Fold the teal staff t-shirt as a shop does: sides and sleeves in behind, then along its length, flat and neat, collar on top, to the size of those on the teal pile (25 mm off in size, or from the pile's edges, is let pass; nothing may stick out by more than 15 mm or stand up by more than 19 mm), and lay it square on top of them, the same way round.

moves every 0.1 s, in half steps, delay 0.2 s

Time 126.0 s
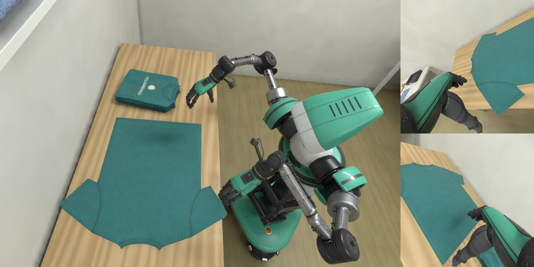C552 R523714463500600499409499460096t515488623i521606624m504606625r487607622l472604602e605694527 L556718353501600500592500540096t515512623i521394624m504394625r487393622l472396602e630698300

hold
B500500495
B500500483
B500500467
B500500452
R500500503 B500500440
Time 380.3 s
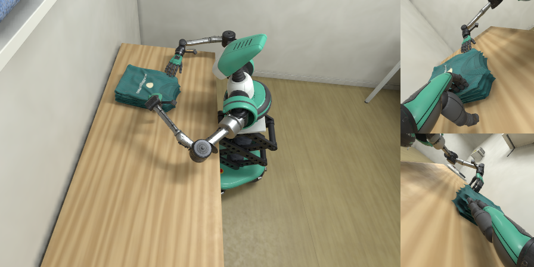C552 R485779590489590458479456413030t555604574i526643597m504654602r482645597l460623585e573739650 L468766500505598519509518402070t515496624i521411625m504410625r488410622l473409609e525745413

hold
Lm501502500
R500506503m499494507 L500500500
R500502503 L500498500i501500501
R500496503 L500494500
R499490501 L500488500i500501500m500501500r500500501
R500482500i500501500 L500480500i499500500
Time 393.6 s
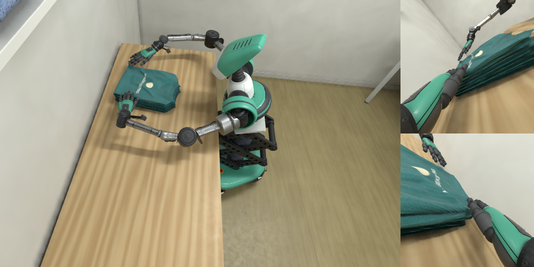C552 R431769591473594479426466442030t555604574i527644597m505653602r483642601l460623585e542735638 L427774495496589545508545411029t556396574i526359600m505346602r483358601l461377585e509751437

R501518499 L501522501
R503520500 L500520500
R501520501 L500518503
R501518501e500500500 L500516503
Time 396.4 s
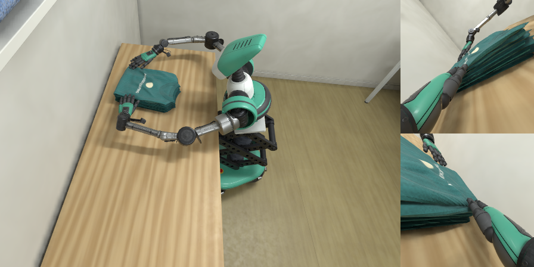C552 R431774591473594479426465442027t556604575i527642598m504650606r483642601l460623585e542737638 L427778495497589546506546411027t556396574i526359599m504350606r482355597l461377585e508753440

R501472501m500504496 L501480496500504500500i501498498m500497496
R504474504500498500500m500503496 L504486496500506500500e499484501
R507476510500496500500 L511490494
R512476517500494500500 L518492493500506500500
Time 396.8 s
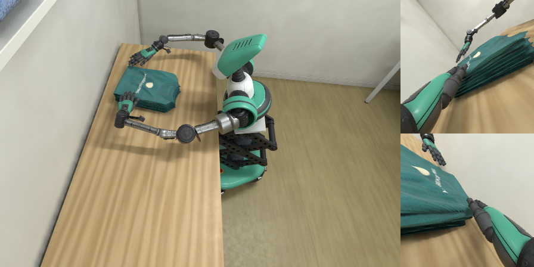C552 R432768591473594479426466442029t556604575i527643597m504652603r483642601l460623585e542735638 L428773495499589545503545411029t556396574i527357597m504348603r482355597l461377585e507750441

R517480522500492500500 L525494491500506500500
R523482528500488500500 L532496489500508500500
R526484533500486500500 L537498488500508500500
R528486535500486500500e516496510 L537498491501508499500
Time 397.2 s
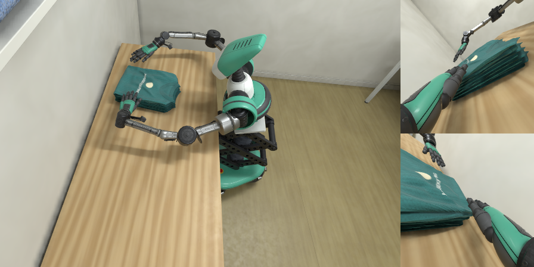C552 R434763595474594478429465438029t556604575i527644597m504653602r483642601l460623585e544734639 L432772493500589545499545411029t556396574i527357597m504347602r482355597l461377585e508749438

R526488533499486499500 L535498492501506499500
R519492524499490499500 L527498492500504500500
R512496514500494500500 L517500494500504500500
R506500506501496499500 L508500497
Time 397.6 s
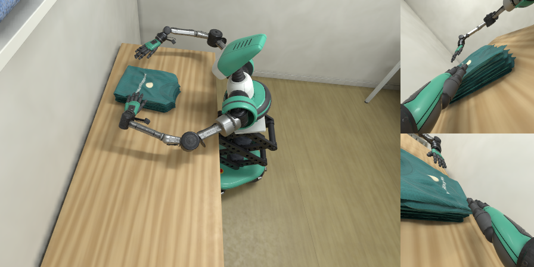C552 R440760602476594475436465432030t556604575i527644597m504653602r483642601l460623585e547734641 L439771491502589545495546411029t556396574i527357597m504347602r482355597l461377585e512752431

hold
hold
hold
L503502500
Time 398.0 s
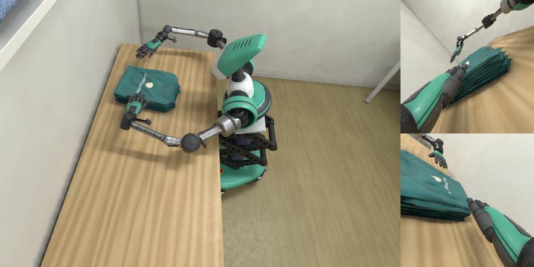C552 R441760603477594475437466430030t556604575i527644597m504653602r483642601l460623585e548735641 L441772491503589545494546411029t556396574i527357597m504347602r482355597l461377585e514753429

L504506498
L507512498
L510516498
L511520497
L508520497
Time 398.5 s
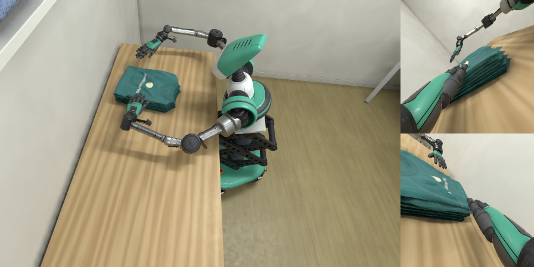C552 R441760603477594475437466430030t556604575i527644597m504653602r483642601l460623585e548734641 L441773490503589545494546411029t556396574i527357597m504347602r482355597l461377585e514754429

L506520500
L503518500
L501518501
L501520501
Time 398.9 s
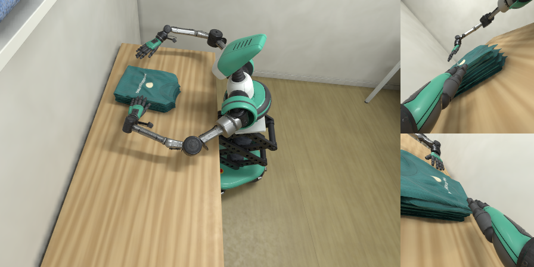C552 R441760603477594475437466430030t556604575i527644597m504653602r483642601l460623585e548734641 L443777490503589545494546411029t556396574i527357597m504347602r482355597l461377585e516756427

L502520504
L500516506e500500500
L500512506
L500510503
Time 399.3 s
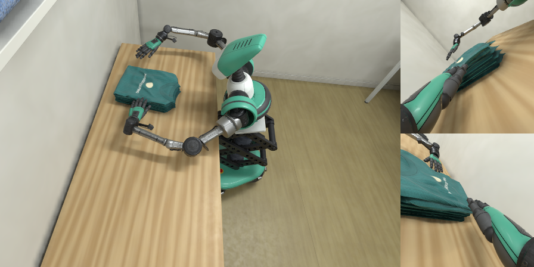C552 R441760603477594475437466430030t556604575i527644597m504653602r483642601l460623585e548734641 L443781491503589546494546411029t556396574i527357597m504347602r482355597l461377585e516758427

Lm501501502
hold
Li499501501
Lm500503504
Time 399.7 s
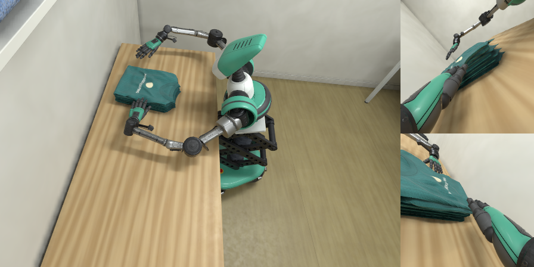C552 R441760603477594475437466430030t556604575i527644597m504653602r483642601l460623585e548734641 L443783491503589546494546412031t556396574i527356596m504345600r482355597l461377585e517758427

Li499502502
L501500501m500504504
L501498501r500501501
L500490500m501504504
L500482500i500501502
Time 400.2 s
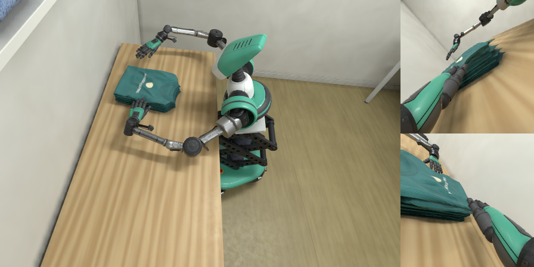C552 R441760603477594475437466430030t556604575i527644597m504653602r483642601l460623585e548734641 L443782491503588547494547412030t556396574i527356596m504346601r482355597l461377585e517758427

L501472499
L501466499i500500501
L506466497i500500499m500499499r500499499
L510472496i500499498m499498498
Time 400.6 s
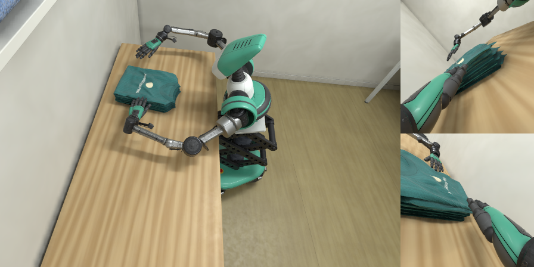C552 R441760603477594475437466430030t556604575i527644597m504653602r483642601l460623585e548735641 L443778491503589546494546411028t556396574i526357598m505349604r482356598l461377585e516756427

L521476492i500500499
L538480489i500501500m500499498
L548486488i500501500m500499499
L551494488i501497496e539498457
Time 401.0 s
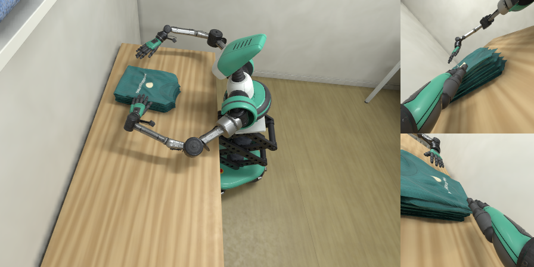C552 R441760603477594475437466430030t556604575i527644597m504653602r483642601l460623585e548734641 L446773490503589545494545411028t556396574i526359600m504347603r482355597l461377585e517755425

L549504489i501495494e539496460
L545514491
L538522492
L528524494
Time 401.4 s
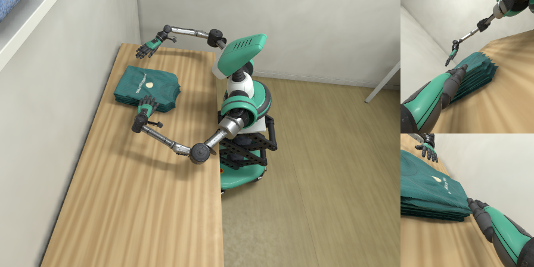C552 R441760603477594475437466430030t556604575i527644597m504653602r483642601l460623585e548734641 L457772488503589545494545411028t556396574i526360601m504346602r482355597l461377585e525755416

L517522497i500501500
L507522501i500497496
L501520501i500497496
L500522503
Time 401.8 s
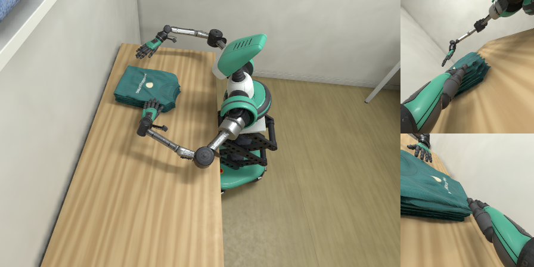C552 R441760603477594475437466430030t556604575i527644597m504653602r483642601l460623585e548734641 L462777487503589546494546411028t556396574i526361602m504346602r482355597l461377585e531756412

L502520504
L500516506
L500512506i501497495
L502510504i500500499
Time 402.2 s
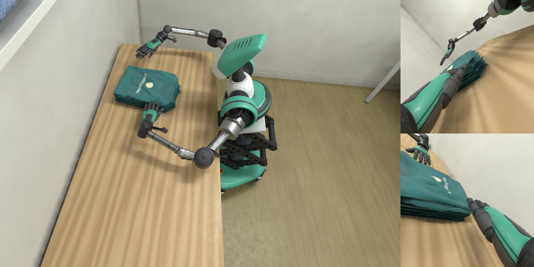C552 R441760603477594475437466430030t556604575i527644597m504653602r483642601l460623585e548734641 L462782487503589546494546411028t556396574i526359601m504346602r482355597l461377585e531757412

Li500500498m500501501
L500504503497500500500i501499497
L500504503i501499497m500502502
Li501499496
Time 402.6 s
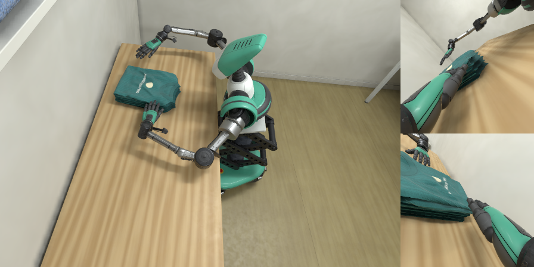C552 R441760603477594475437466430030t556604575i527644597m504653602r483642601l460623585e548734641 L462783488503588547494547412029t556396574i526358599m504345601r482355597l461377585e531758412

Li501498495
L500500500i501497492m500503503r500501501
L500492500
L500482500i500499499m500503504
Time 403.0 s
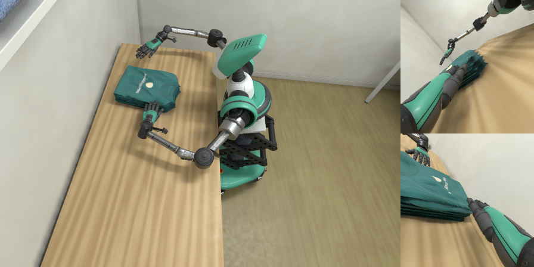C552 R441760603477594475437466430030t556604575i527644597m504653602r483642601l460623585e548734641 L462783488503588546494547412030t556396574i527356595m504345600r482355597l461377585e531758412

L501470499i500501504
L501462499i499502505
L500458497m500500499
L500456494497498500500i500502503m500499498
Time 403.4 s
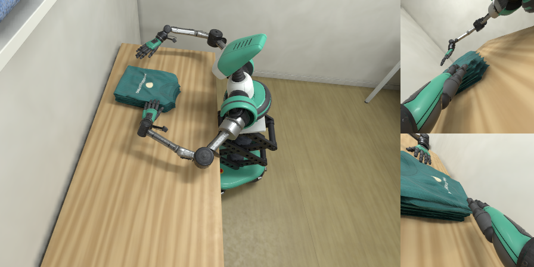C552 R441760603477594475437466430030t556604575i527644597m504653602r483642601l460623585e548734641 L462779488503589546494546411030t556396574i527354593m504348604r483356598l461377585e531757412

L500454492496494499500i500501502m500498498e500476492
L500452489494492500500
L500452486492488500500
L498456487490488502500
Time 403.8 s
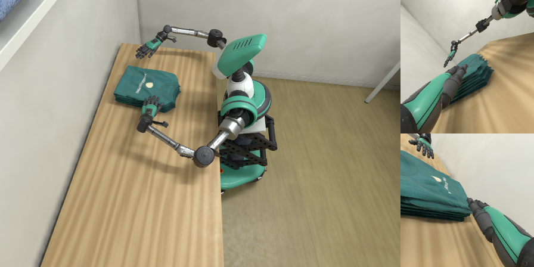C552 R441760603477594475437466430030t556604575i527644597m504653602r483642601l460623585e548734641 L462770487502590544496544410030t556396574i527356596m504347602r483356598l461377585e530754411

L498466487492490500500
L498478493494494500500
L500490497
hold
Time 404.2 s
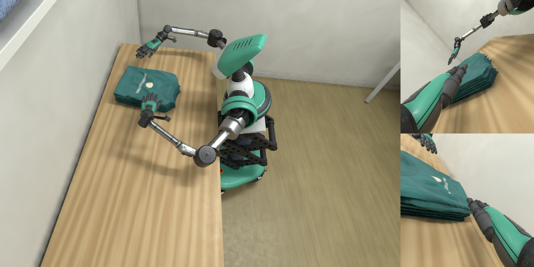C552 R441760603477594475437466430030t556604575i527644597m504653602r483642601l460623585e548734641 L461762484499593538503538408030t556396574i527357597m504346602r483356598l461377585e531750409

hold
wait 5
R503496500500502500500 L500498500500498500500
R504492498500504500500 L497494503499496499500
R507484496501506499500 L496486504497492500500
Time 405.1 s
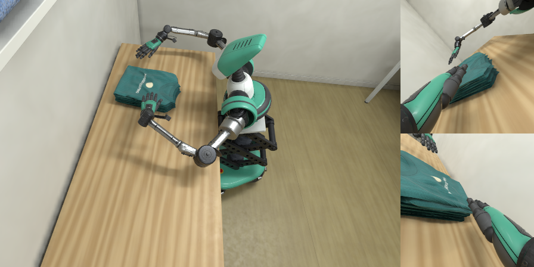C552 R441760603477594475437466430030t556604575i527644597m504653602r483642601l460623585e548734641 L461761484499593537504537407030t556396574i527357597m504346602r483356598l461377585e531749409

R508478494501508499500 L493478507497488500500
R513470490503512497500 L489470509494482500500
R515466487503514497500 L486462512493478499500
R517460485504518496500 L485458513493474499500
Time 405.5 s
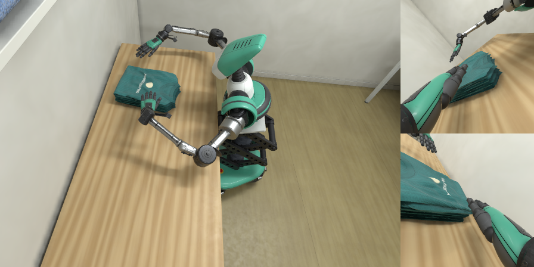C552 R442757602477594476434467432029t556604575i527643597m504653602r483642601l460623585e549733642 L460759484497593536509536407030t556396574i527357597m504346602r483356598l461377585e531748409

R518456487504520496500 L483458515493472499500
R518456484504520496500 L485458516493472499500
R518460484504518496500 L485458516493472499500e489470506
R518462484504518496500e511476503 L486460514493470499500
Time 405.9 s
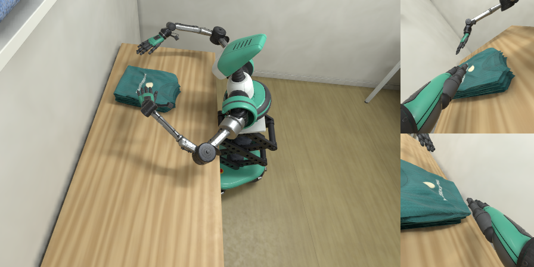C552 R445750600477596482425471440029t556604575i527643597m504653602r483642601l460623585e553730644 L456751487493595530526531408030t556396574i527357597m504346602r483356598l461377585e529744410

R519462483503520494500 L488462516493470499500
R518462481503520494500 L490464516494470497500
R518464481503520494500 L490464516494472497500
R517468483503520494500 L492468514493472496500
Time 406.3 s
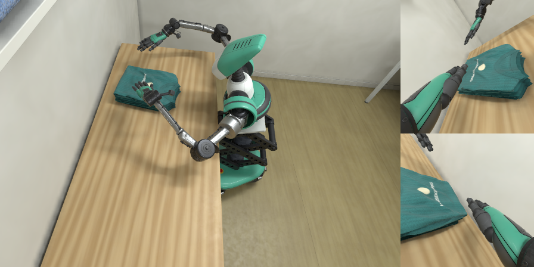C552 R449742597478597487417475451030t556604575i527643597m504653602r483642601l460623585e555725644 L453743490489597523545525414030t556396574i527357597m504346602r483356598l461377585e527739411

R517470483503520494500 L493470516493472496500
R517470483503520494500 L496472516494470497500
R517470483503520494500 L496472516496472496500
R518472481503520494500 L496472516496472496500
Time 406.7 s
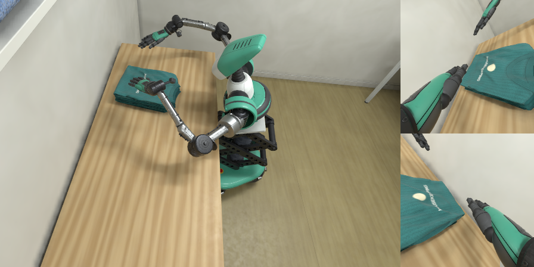C552 R453735593481598492409479464030t556604575i527643597m504653602r483642601l460623585e555722643 L451737492488598516562520424030t556396574i527357597m504346602r483356598l461377585e524734415

R518472481501522493500 L495474517494472494500
R517474483501522493500 L496476516496470496500
R515474481501522493500 L498476517496470496500
R515476481501522493500e491472486 L498478517496472496500
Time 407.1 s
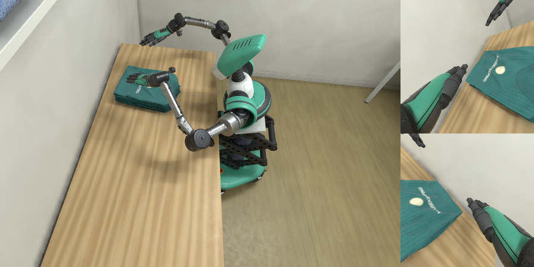C552 R457730590484599496404484478029t556604575i527643597m504653602r483642601l460623585e554718642 L450731496489599510577515438030t556396574i527357597m504346602r483356598l461377585e520729419

R517478480501520493500e493470485 L498478517497472494500
R517480483503520494500 L497480514497472494500
R515484484503518494500 L499484513497476494500
R510486487501516496500 L499486513497480497500e492474523
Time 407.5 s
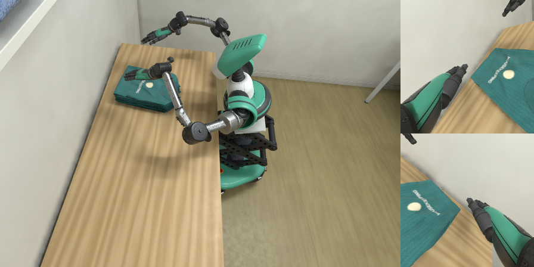C552 R460725586488599499401488493030t556604575i527643597m504653602r483642601l460623585e552712639 L449726499491599505589511456030t556396574i527357597m504346602r483356598l461377585e516724425

R508488491498512496500 L502490510499484499500
R507492493500508497500 L502492507500490500500
R506496494500504497500 L500498503499494499500
hold
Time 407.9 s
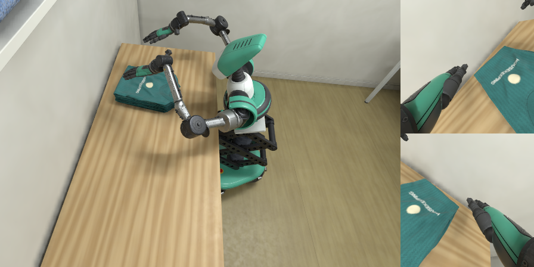C552 R462722583492600500400492505030t556604575i527643597m504653602r483642601l460623585e550708636 L449724501493600502595507470030t556396574i527357597m504346602r483356598l461377585e514719429

R500500500500500500500
hold
hold
hold
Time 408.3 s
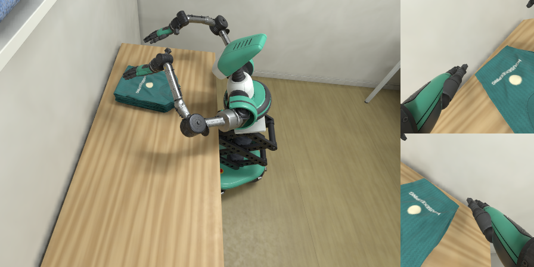C552 R463722583493600501400493507030t556604575i527643597m504653602r483642601l460623585e549707635 L449724501494600501596506473030t556396574i527357597m504346602r483356598l461377585e514719430

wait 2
R501500501500498500500
R502504504500494503500
R503506506500492503500
R503510508500490503500
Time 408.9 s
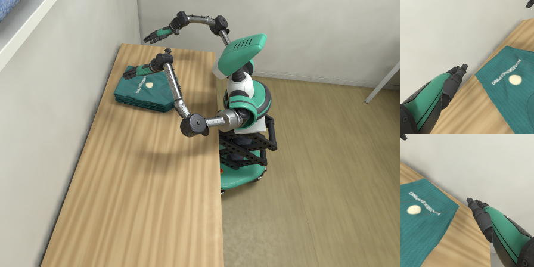C552 R463722583493600501400493506030t556604575i527643597m504653602r483642601l460623585e550708636 L449724501494600501596507472030t556396574i527357597m504346602r483356598l461377585e514719430

R503512508500486503500
R503516511499482504500
R503516514499478504500
R505520515500476506500
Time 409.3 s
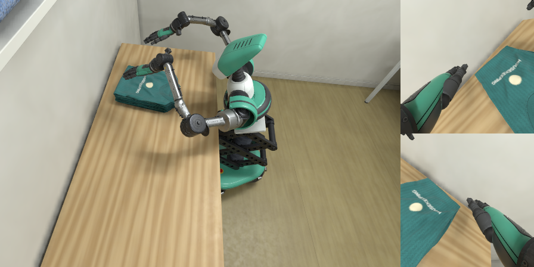C552 R463724584491600500400491499030t556604575i527643597m504653602r483642601l460623585e552710638 L449724501494600501596507472030t556396574i527357597m504346602r483356598l461377585e514719430

R505524515499474507500
R505528515499474507500
R505528515497472506500
R505530513496472507500
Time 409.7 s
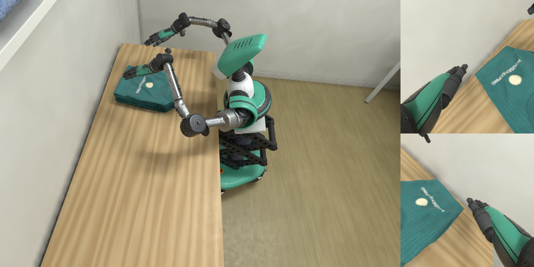C552 R464728587487599498403487482030t556604575i527643597m504653602r483642601l460623585e556716642 L449724501494600501596507472030t556396574i527357597m504346602r483356598l461377585e514719430

R505530513496472507500
R504532510496472507500
R503532508496472507500
R504534507496472507500
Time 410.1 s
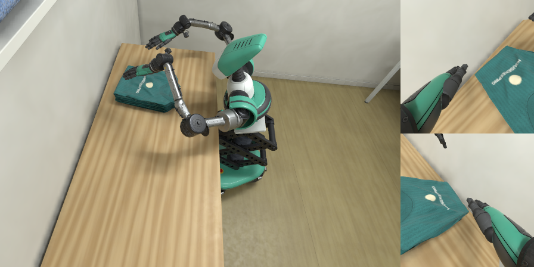C552 R464734590482598493409481463030t556604575i527643597m504653602r483642601l460623585e561723646 L449724501494600501596507472030t556396574i527357597m504346602r483356598l461377585e514719430

R503534506496474504500
R503534503494474506500
R501536501494472506500
R503540500494470506500
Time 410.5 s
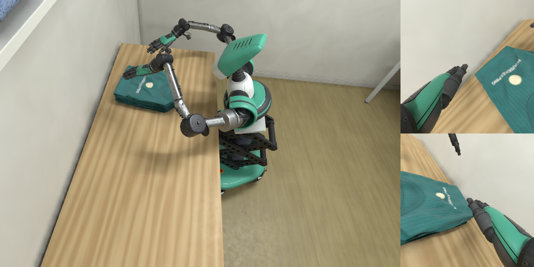C552 R465741591480597487419476446030t556604575i527643597m504653602r483642601l460623585e565727648 L449724501494600501596507472030t556396574i527357597m504346602r483356598l461377585e514719430

R503542497494468506500
R503542497493468507500
R500542497492468506500
R500544497492470506500
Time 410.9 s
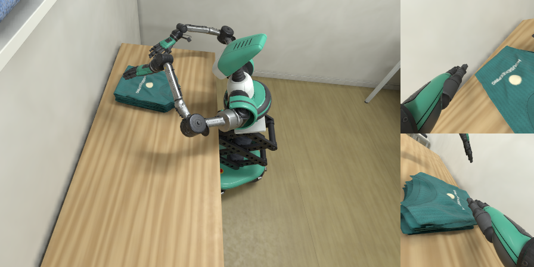C552 R465749591479596479434470431030t556604575i527643597m504653602r483642601l460623585e565731648 L449724501494600501596507472030t556396574i527357597m504346602r483356598l461377585e514719430

R501544496493472504500
R501544496493474504500
R501542496494476503500e480506495
R500540497496482502500
